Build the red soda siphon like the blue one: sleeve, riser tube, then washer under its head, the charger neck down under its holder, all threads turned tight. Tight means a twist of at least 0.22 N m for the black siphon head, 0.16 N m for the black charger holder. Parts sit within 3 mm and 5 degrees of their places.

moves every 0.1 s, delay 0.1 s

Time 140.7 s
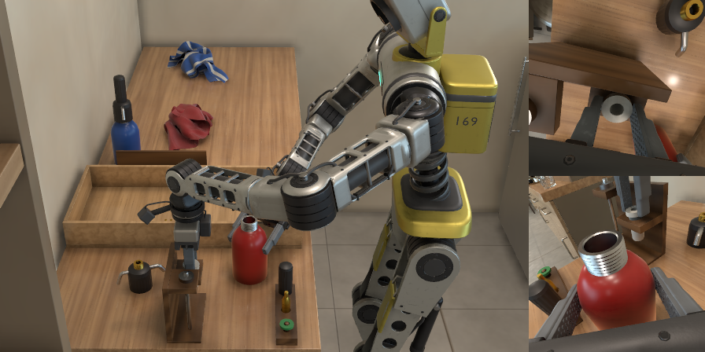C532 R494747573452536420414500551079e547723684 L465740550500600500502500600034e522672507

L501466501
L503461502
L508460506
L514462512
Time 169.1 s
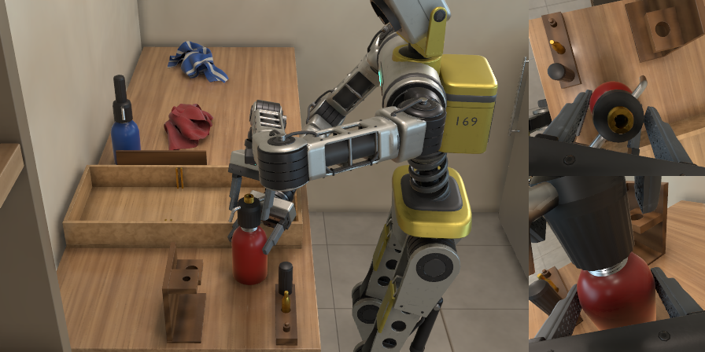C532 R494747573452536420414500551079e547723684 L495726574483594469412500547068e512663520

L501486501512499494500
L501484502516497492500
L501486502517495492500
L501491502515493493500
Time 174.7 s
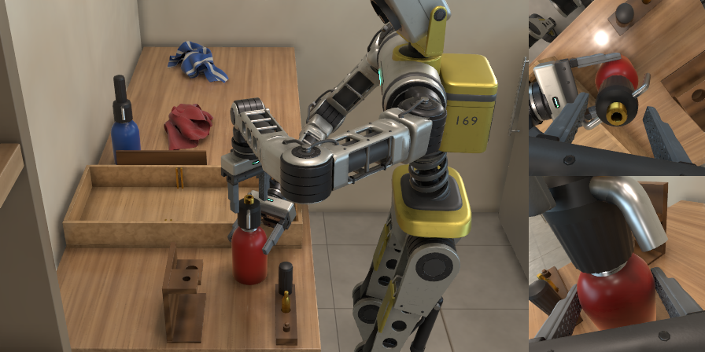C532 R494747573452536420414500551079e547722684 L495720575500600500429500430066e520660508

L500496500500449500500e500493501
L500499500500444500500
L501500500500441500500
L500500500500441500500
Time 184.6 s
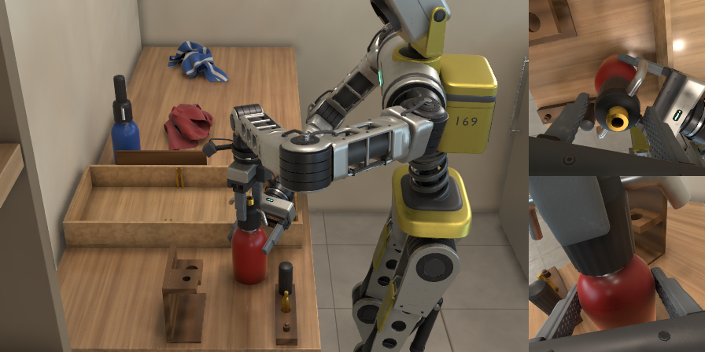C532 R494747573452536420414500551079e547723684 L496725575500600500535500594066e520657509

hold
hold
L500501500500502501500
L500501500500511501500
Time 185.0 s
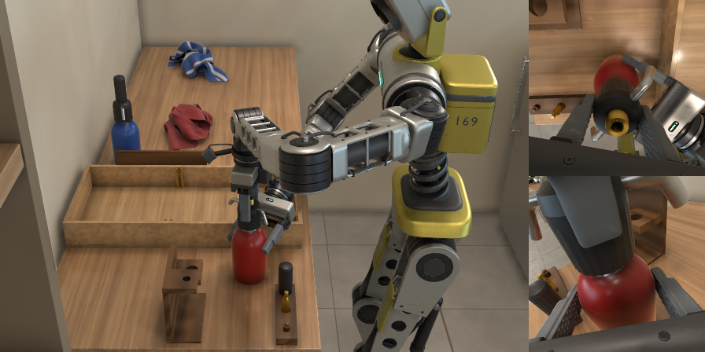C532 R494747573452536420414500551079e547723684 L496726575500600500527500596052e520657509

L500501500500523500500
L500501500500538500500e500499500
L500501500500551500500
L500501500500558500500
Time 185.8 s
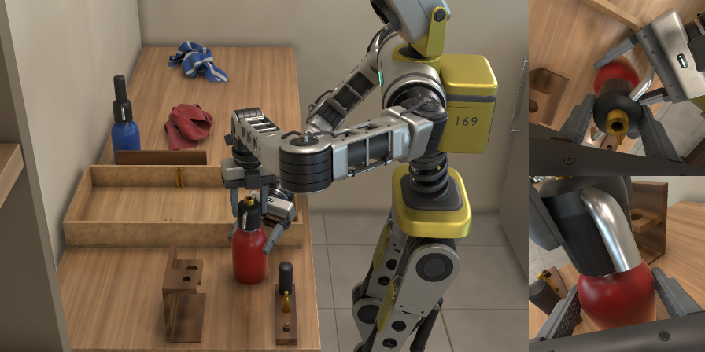C532 R494747573452536420414500551079e547723684 L496726575500600500600500500052e520657509

L501501500500560500500e500499500
L501501500500561500500
L501501500500561500500
L501501500500560500500e500499500
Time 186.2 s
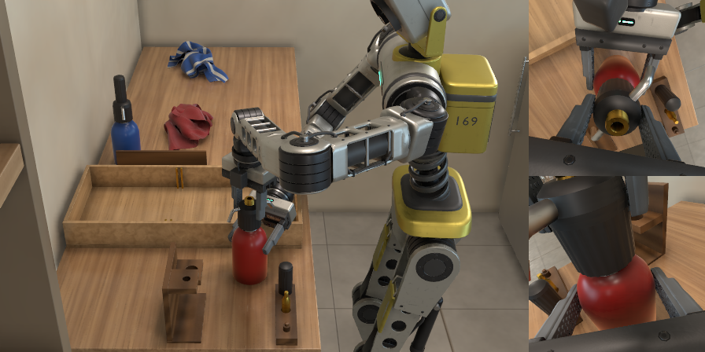C532 R494747573452536420414500551079e547723684 L496727575500600500563500422052e520657509

L501501500500559500500
L501501500500559500500
L501501500500560500500
L501501500500559500500e500500500
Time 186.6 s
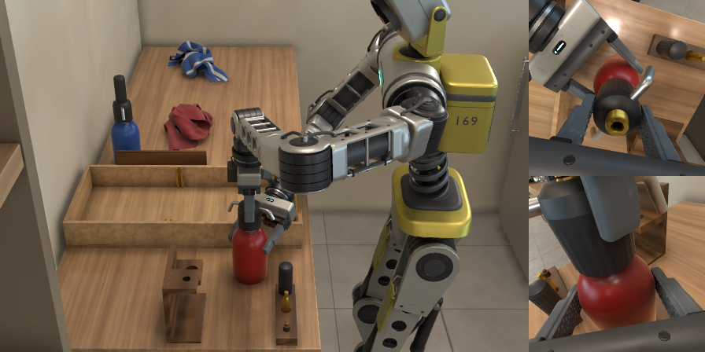C532 R494747573452536420414499551079e547723684 L495727575500600500480500402052e520657509

L501500500500555500500
L501500500500544500500
L501500500500530500514
L501500499500516500500
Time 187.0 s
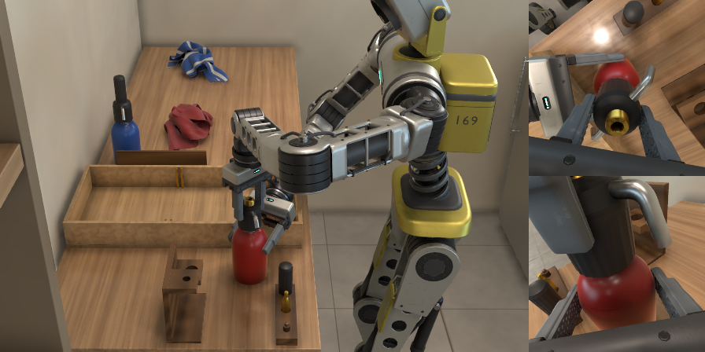C532 R494747573452536420414500551079e547722684 L496727576500600500420499440052e520657509

hold
L500500500
hold
hold
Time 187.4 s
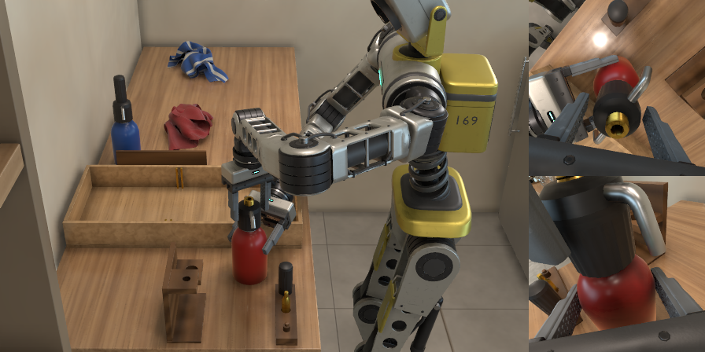C532 R494747573452536420414500551079e547722684 L496727575500600500415500448066e520657509

hold
L500495500
L500489500500498500500
L500485500500489500500
L500484500500479500500e502491499
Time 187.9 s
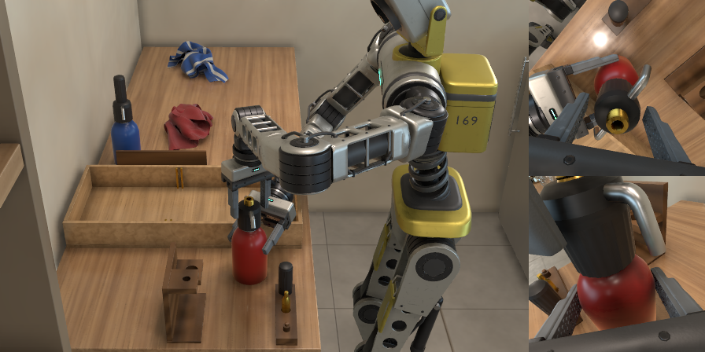C532 R494747573452536420414500551079e547722684 L496724575500600500417500445066e520656508

L500489500500465500500e502490499
L500495500500453499500
L500498500500446499500
L500499500500443500500
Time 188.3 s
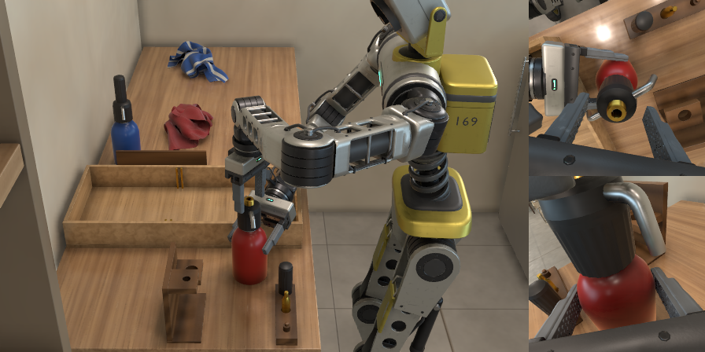C532 R494747573452536420414500551079e547723684 L496720575500600500460500408066e520654509

L500500500500442500500e501496499
L500500500500442500500
L500500500500442500500
L500500500500442500500
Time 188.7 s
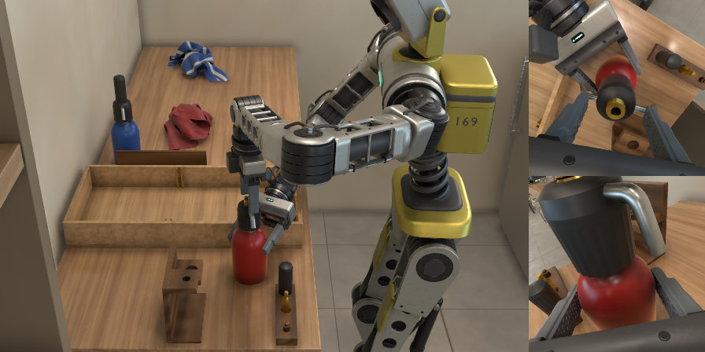C532 R494747573452536420414500551079e547723684 L496720575500600500543500410066e521653509

L500500500500443500500
L500500500500443500500e500496501
L501500500500442500500
L500500500500442501500
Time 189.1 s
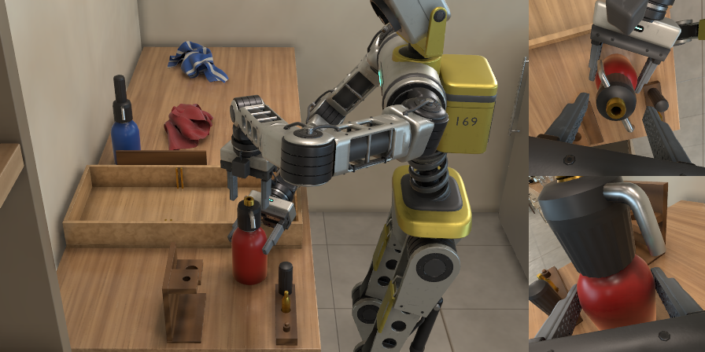C532 R494747573452536420414500551079e547723684 L496720575500600500596500474066e521652509

L500500500500442500500
L500500500500442500500e500496501
L500500500500442500500
L501500500500443500500
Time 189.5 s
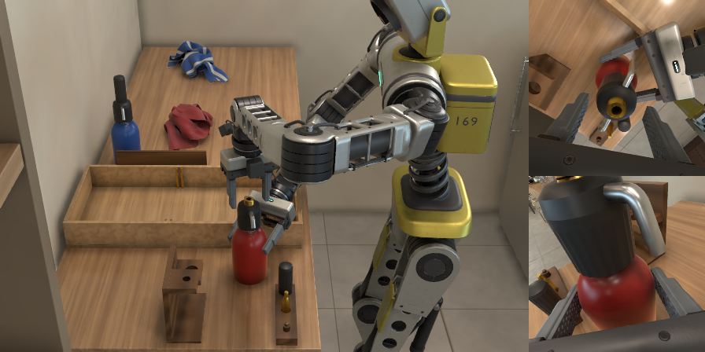C532 R494747573452536420414500551079e547723684 L496720575500600500583500556066e521651509

L501500500500442500500
L500500500500442500500e500496501
L500500500500442500500
L500499500500442500500
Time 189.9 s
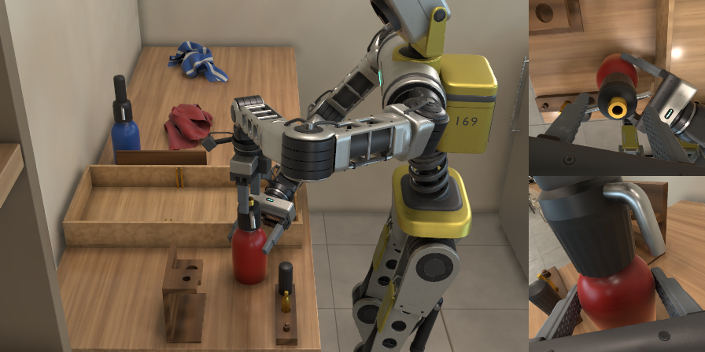C532 R494747573452536420414500551079e547723684 L496720575500600500511500599066e521650509

L500500500500443500500
L500500500500443500500e500497501
L500502500500445500500
L500504500500450500500
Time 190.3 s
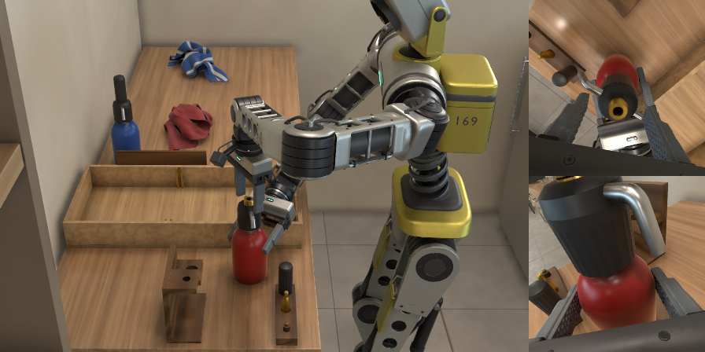C532 R494747573452536420414500551079e547723684 L496720575500600500433500574066e521649509

L500510500500463500500e498502502
L500515500500477500500e497501504
L501515500500489500500e498504501
L500511500500496500480e498505501
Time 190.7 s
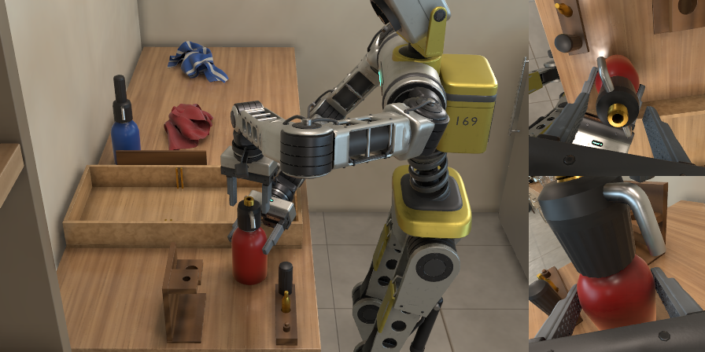C532 R494747573452536420414500551079e547723684 L496725575500600500406500534066e520651510

L500506500
hold
hold
L501501500500502500500
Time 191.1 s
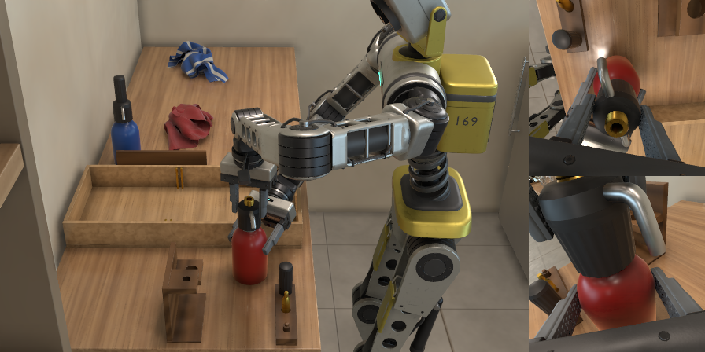C532 R494747573452536420414500551079e547723684 L495727575500600500405500533052e519651510

L501501500500506500500
L501501500500512500500
L501501500500521500500
L501501500500531500500
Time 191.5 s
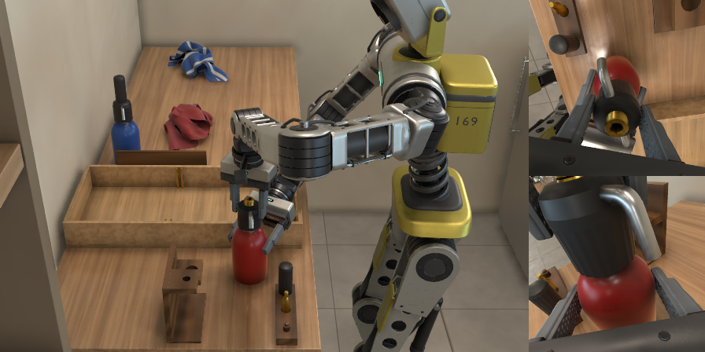C532 R494747573452536420414500551079e547723684 L495727575500600500412500548052e519652510

L501501500500541500500
L501501500500549500500e500500500
L501501500500554500500
L501501500500556500500
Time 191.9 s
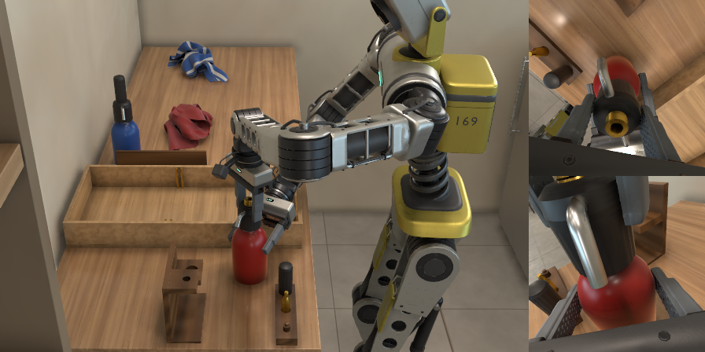C532 R494747573452536420414500551079e547723684 L495727575500600500463500593052e519652510

L501501500500556500500
L501501500500556500500e500500500
L501501500500556500500
L501501500500556500500
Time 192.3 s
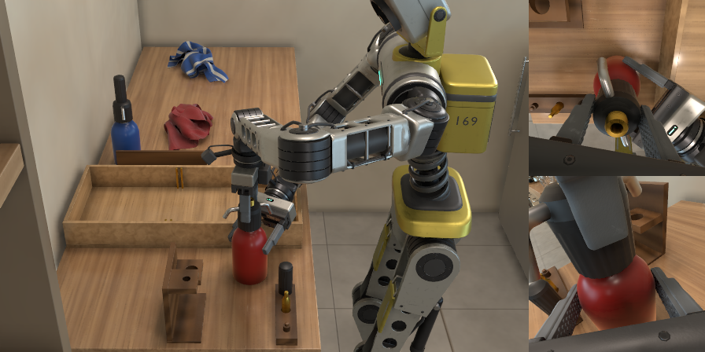C532 R494747573452536420414500551079e547723684 L495727576500600500544500590052e519652510

L501501499500556500500e501500499
L501501499500556500500
L501501500500556500500
L501501500500556500500
